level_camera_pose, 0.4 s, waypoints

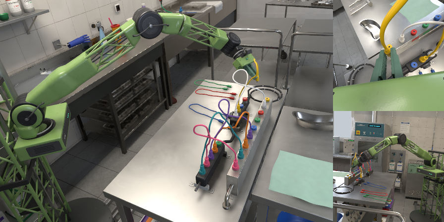R 394 619 1203, 47 61 -64, -78 -5 -62, 12. Base. Camera 829, -6 53 85, 99 12 0
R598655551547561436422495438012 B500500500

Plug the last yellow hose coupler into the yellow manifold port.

R608666539539564433414500450000
